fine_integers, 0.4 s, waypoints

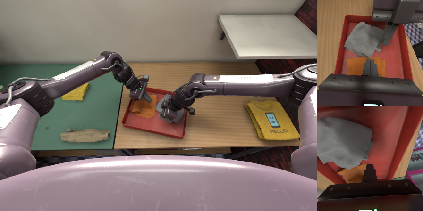R 427 -19 68, 7 42 -91, -98 20 2, 0. L 501 50 89, -15 -53 -83, -97 26 1, 0. Base. Head 0 60. Camera 123 0 683, 50 0 -86, 0 -100 0
42732,-1878,6779,-17525,21653,4062,0,50102,5043,8894,16016,-20872,4785,3,0,0,0,17,10401

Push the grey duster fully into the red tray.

43007,-2097,3711,-17523,21657,4050,213,50020,1618,5763,15342,-21060,4843,501,1,-20,-5,41,10399
